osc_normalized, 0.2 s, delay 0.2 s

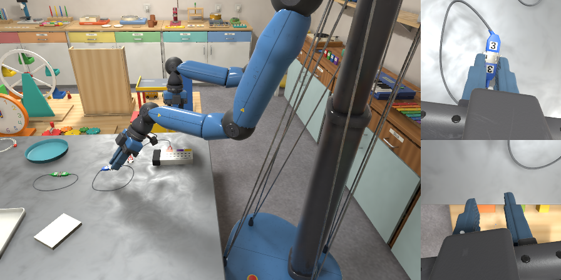R 516 -87 78, -5 19 -98, 84 54 6, 34. L 605 242 55, 48 43 -77, 71 -71 4, 16. Base. Camera 47 919 681, 25 -80 -54, -95 -30 1

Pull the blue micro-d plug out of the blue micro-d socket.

[0.121, 0.271, 0.187, -0.056, -0.166, 0.385, 0.27, -0.088, -0.268, 0.125, 0.126, -0.130, -0.353, 0.99, 0.000, 0.000, 0.000]
